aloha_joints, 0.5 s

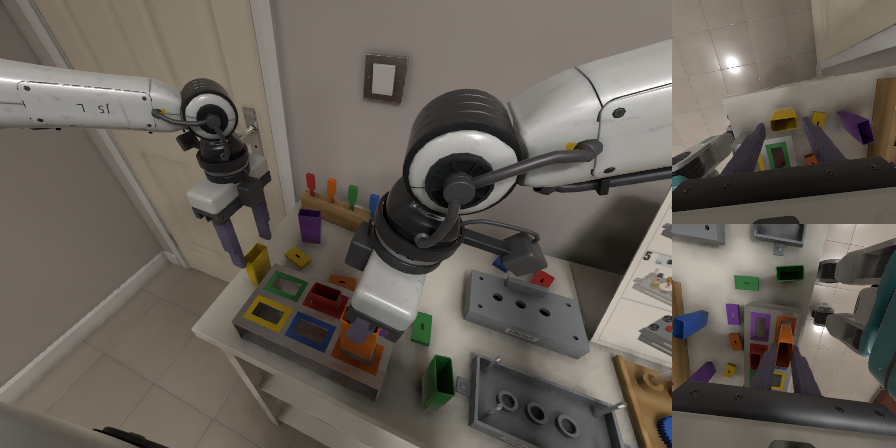R joints 128 11 -112 115 -60 55 6, 323 40 161, 2 18 -98, -99 12 0, 24. L joints 119 53 -124 108 -77 76 -51, 440 277 110, 0 0 -100, 99 -15 0, 67. Torso joints 386. Base. Camera 149 24 500, 70 21 -69, 28 -96 0
[2.078, 0.933, -2.160, 1.884, -1.337, 1.323, -0.886, 0.53, 2.226, 0.191, -1.954, 1.999, -1.049, 0.959, 0.112, 0.19, 0.386, 0.000, 0.000, 0.000]

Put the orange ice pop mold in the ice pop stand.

[2.035, 0.930, -2.171, 1.880, -1.370, 1.284, -0.878, 0.53, 2.204, 0.180, -1.976, 1.998, -1.076, 0.934, 0.119, 0.16, 0.386, 0.000, 0.000, -0.001]
